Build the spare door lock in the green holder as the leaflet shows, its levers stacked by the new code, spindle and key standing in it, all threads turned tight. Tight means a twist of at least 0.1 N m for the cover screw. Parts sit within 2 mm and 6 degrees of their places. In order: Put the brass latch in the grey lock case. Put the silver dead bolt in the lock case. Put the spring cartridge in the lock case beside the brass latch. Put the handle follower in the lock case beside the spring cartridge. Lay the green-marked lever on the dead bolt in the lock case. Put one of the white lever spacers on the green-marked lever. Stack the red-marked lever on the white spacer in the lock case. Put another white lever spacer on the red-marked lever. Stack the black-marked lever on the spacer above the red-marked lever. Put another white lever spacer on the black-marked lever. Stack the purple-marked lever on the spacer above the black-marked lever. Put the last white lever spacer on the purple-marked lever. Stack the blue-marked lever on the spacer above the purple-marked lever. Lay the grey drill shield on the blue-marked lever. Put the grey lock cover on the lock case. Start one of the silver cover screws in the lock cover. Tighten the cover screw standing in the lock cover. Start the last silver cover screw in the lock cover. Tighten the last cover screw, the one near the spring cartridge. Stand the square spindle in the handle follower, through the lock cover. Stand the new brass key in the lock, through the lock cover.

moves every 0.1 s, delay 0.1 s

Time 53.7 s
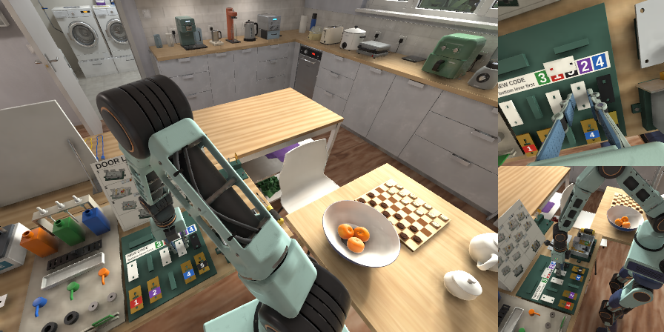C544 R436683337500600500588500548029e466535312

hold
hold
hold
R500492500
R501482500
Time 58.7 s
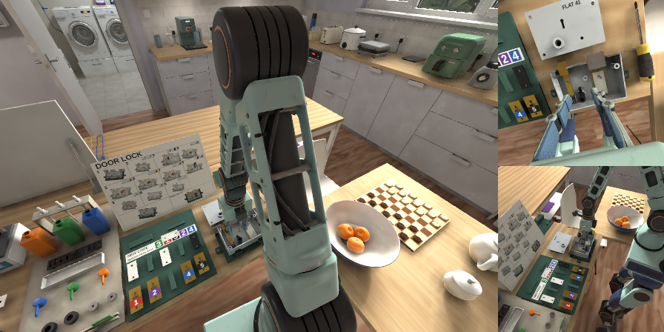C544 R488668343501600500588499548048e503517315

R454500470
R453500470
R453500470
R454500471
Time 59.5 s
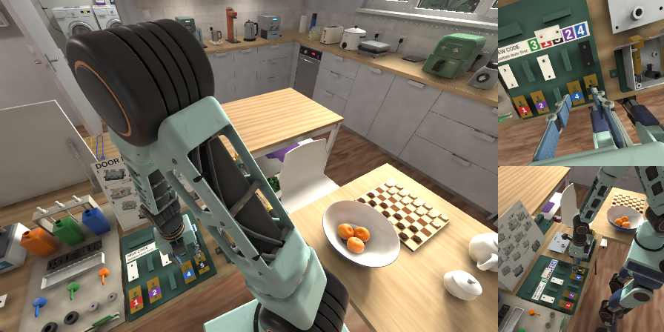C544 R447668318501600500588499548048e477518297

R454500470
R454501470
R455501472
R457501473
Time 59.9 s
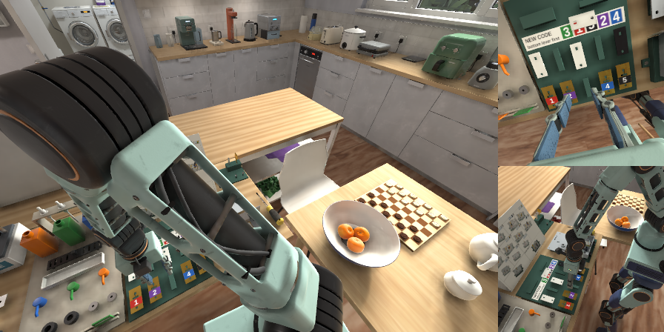C544 R427668305501600500588499548048e467522288

R462503476
R470507481
R479513487
R489517493
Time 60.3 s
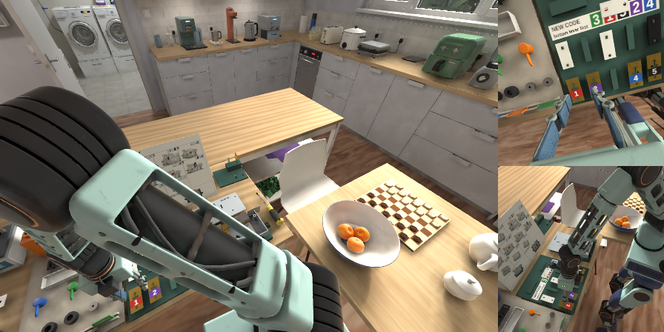C544 R412670296501600500588499548048e459527281

R495515497
R498510499
R500505500
hold
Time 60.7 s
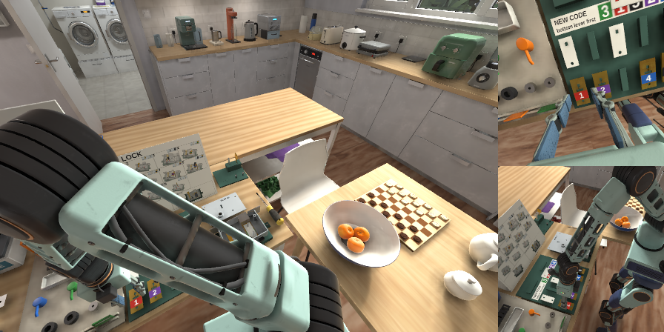C544 R410676295500600500588500548048e454532281

hold
hold
R500505500500500500496
R499511500
R499514500
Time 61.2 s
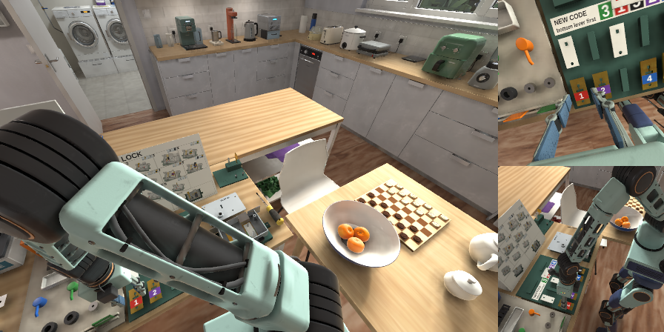C544 R410676295500600500588500548048e454533281

R499513500
R500510500
R500506500
R500502500
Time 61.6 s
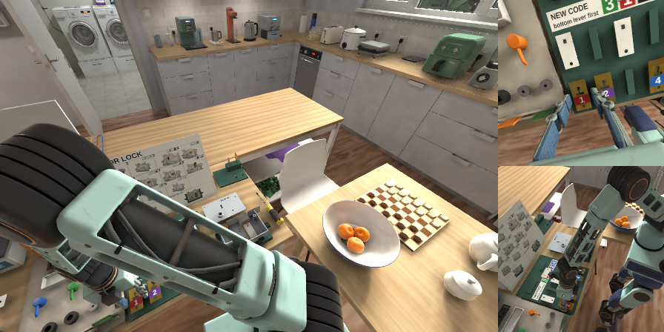C544 R410682295500600500588500548045e451536282

R500501500
R500501500500500500460
R500500500500500500460
R500500500500500500462
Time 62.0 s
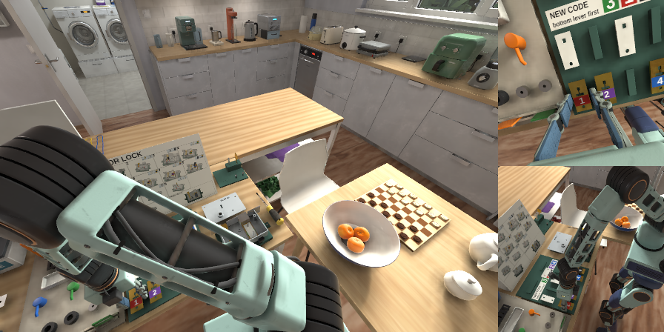C544 R409683295500600500588500548038e451537282

hold
hold
hold
hold
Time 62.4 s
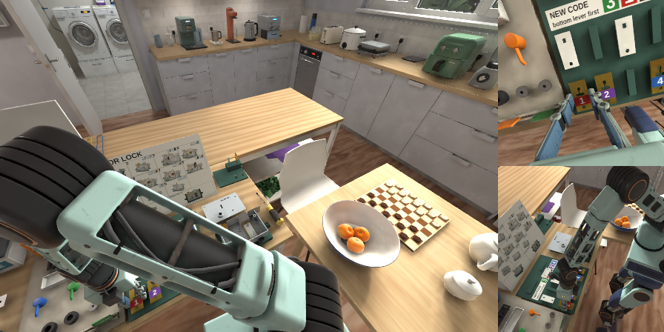C544 R409683295500600500588500548035e451537282

hold
R500491500
R500481501
R504470503
R510465506
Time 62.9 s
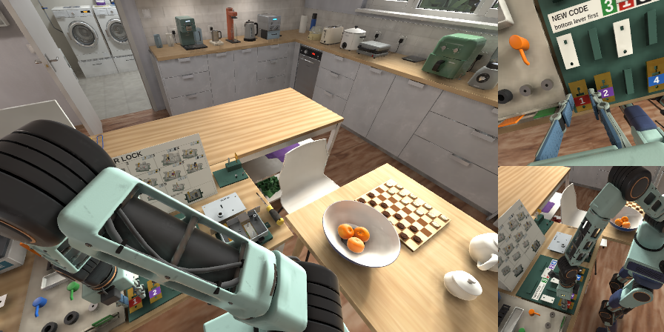C544 R409679295500600500588500548035e453534282

R523471514
R536482523
R543493528500500500500
R545498529
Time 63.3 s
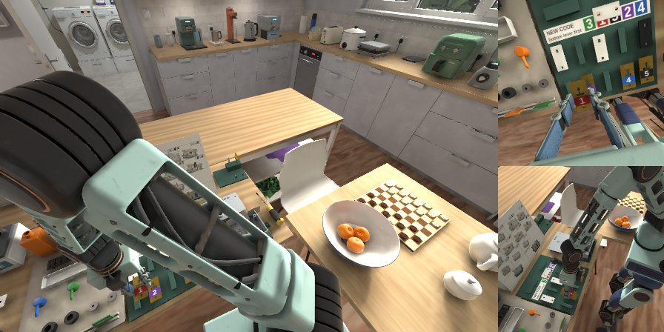C544 R419667301500600500588500548035e463524284

R546500529
R547500530
R546500530
R546500529
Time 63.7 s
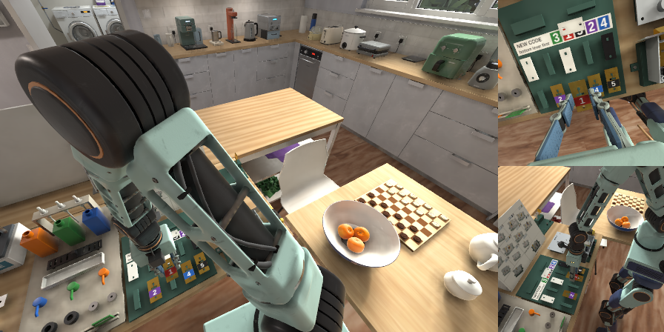C544 R439667313499600500588501548035e473519293

R546500530
R545500529
R546499530
R547499530
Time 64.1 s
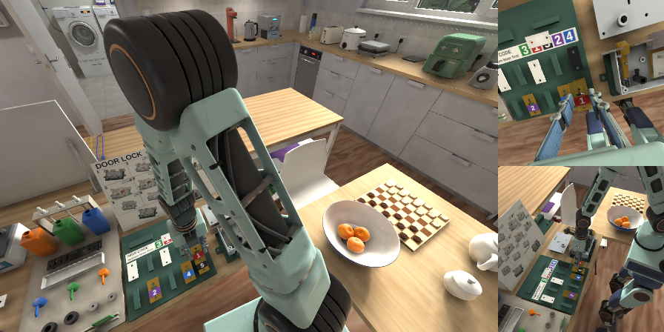C544 R459667326499600500588501548035e484517302

R546500529
R545500529
R545500529
R543500528
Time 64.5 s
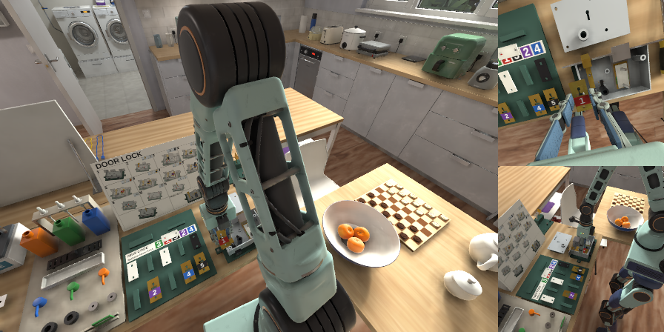C544 R480667338500600500588501548035e497516311

R540500526
R535501522
R526504516
R518508512
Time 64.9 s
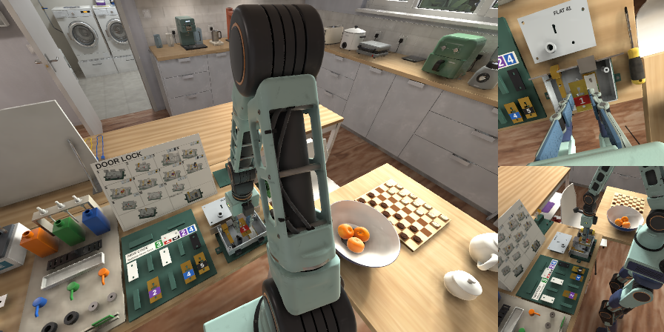C544 R497667349500600499588501548035e508517317

R510509507
R504508503
R500504500
hold
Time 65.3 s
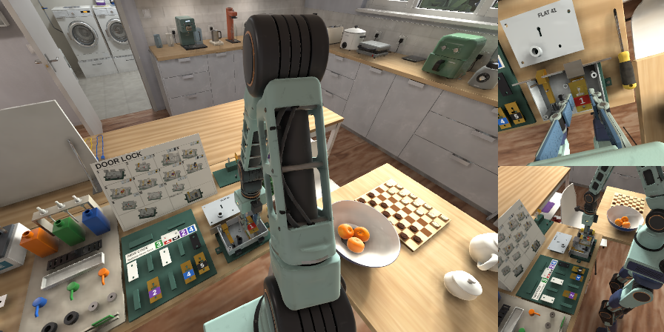C544 R503670353500600500588500548035e510519321

hold
hold
R500501500
R499504500
R499508500
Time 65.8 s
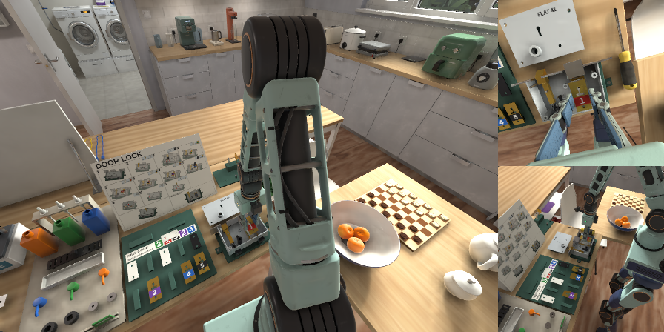C544 R503671353500600500588500548035e510520322

R500512500
R501515500
R500515500
R500512499
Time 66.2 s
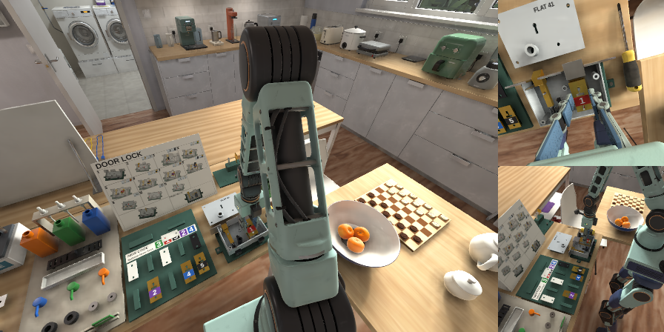C544 R502676353500600500588500548035e509523326

R500507499
R500503500
hold
hold
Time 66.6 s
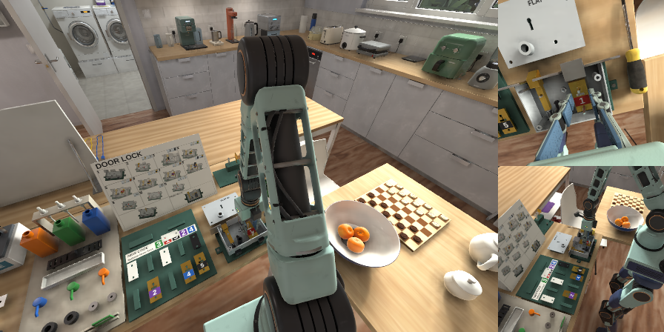C544 R502679353501600500588500548035e508526329

R500500500500499500510
R500500500500499500505
R500500500500500500500
hold
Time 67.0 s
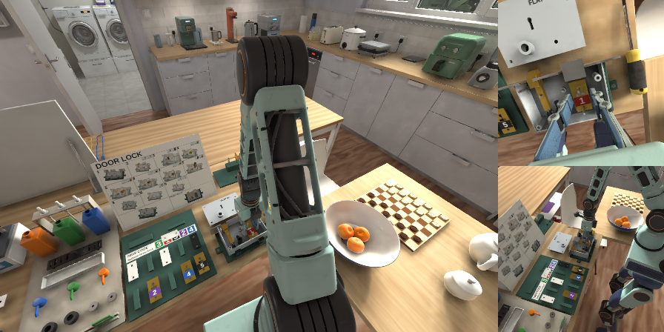C544 R502679353501600500587500549040e508526329

R500496500
R500488500
R496478499
R490471496
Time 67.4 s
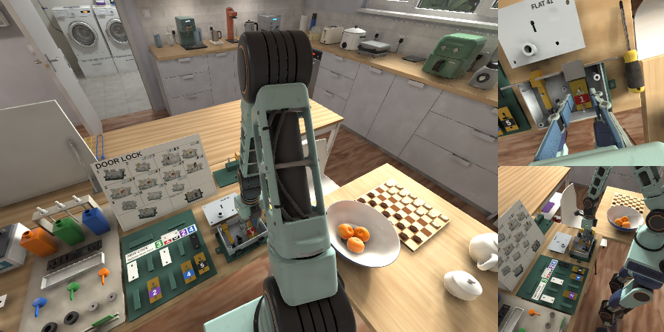C544 R502676352501600500588500548040e508524327

R477476492
R461488488
R451498485
R448501484
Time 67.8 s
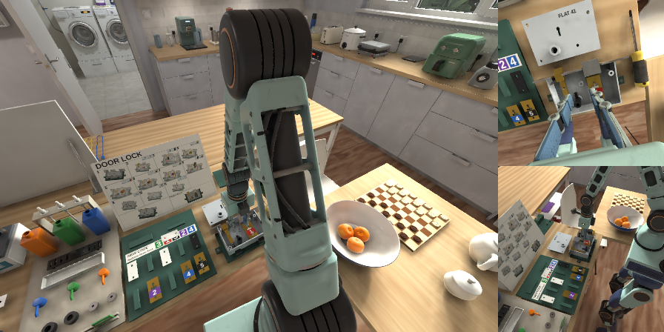C544 R490668349501600500588500548040e504518317

R448500484
R448500483
R449500484
R450500484
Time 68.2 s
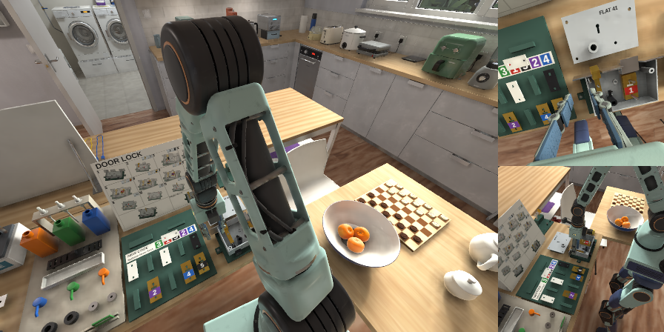C544 R467668342501600500588499548040e490519312

R448500484
R448500484
R450501484
R453501485
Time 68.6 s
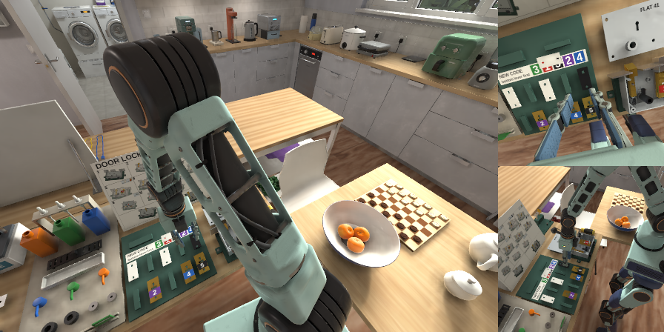C544 R444668335501600500588499548040e478522306

R456502486500501501500
R462505488
R473510491500500501500
R484515495
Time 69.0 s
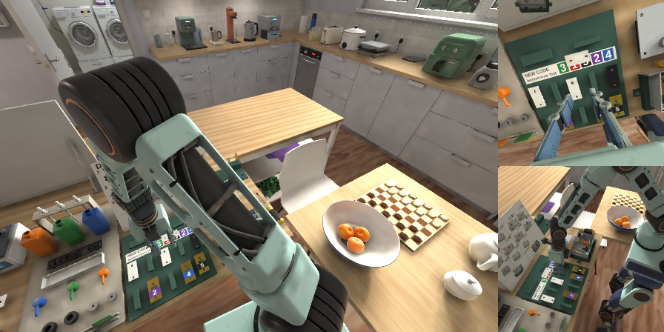C544 R426669329501600500588499547040e468527301

R492516498
R497513499
R499507500
hold
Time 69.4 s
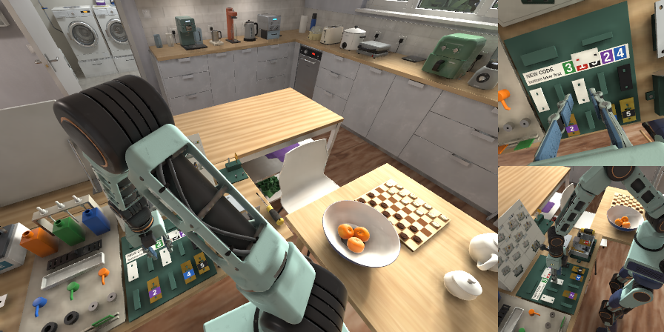C544 R423675328500600500588500548040e462532302

R500500500
hold
hold
R501505500500500500497
R501511500
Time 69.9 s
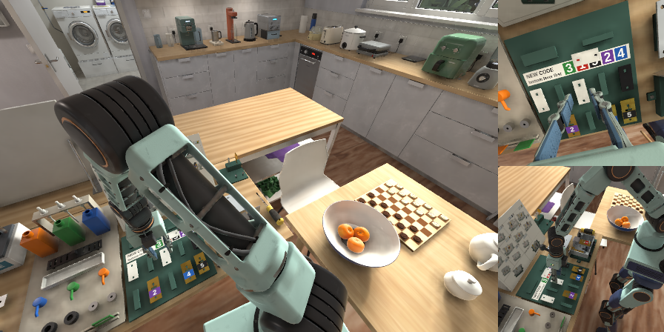C544 R423676329500600500588500548040e462532302

R501514500
R500514500
R500510500
R500506500
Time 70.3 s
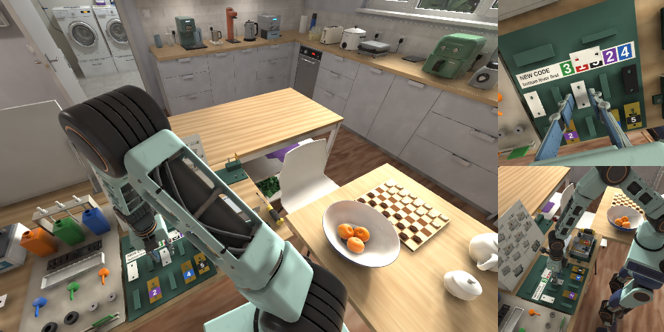C544 R423681328500600500588500548037e460536304

R500503500
hold
hold
R500500500500500500463
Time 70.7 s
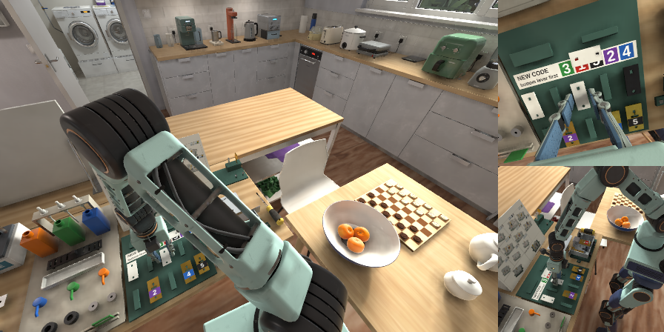C544 R423683328500600500588500548037e459537304

hold
hold
hold
hold
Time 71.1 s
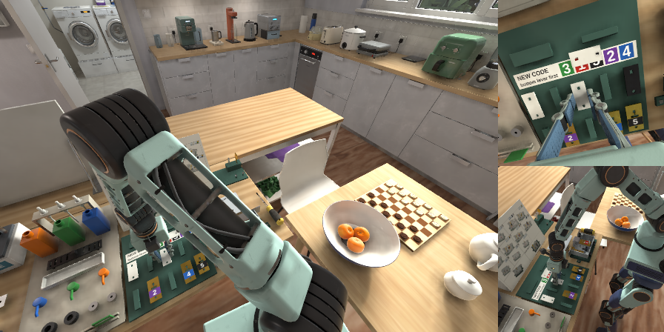C544 R423683328500600500588500548029e459537304

hold
hold
hold
R500491500
R501482500
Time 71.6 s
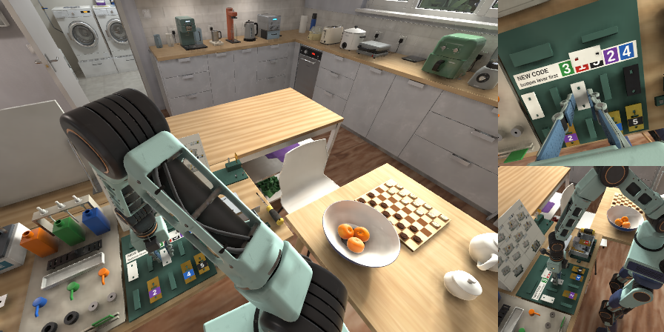C544 R423683328500600500588500548029e459537304

R504471501
R510466503
R524472508
R539483513
